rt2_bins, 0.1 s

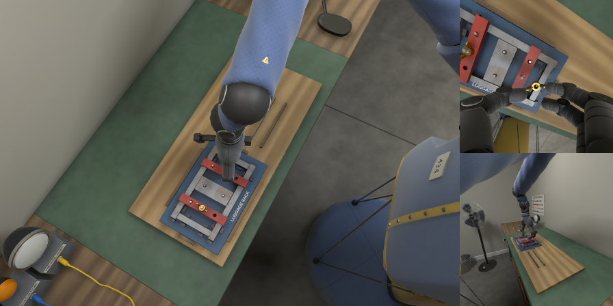R 620 8 95, 5 -5 -100, 22 -97 6, 27, tips 0 -27 159, 15 24 161, -15 20 159. Base. Camera 469 322 992, 16 -33 -93, -95 -32 -5

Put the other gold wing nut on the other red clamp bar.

0 128 135 126 128 128 128 235 128 128 128 128 128 128 128 128 128 128 128 128
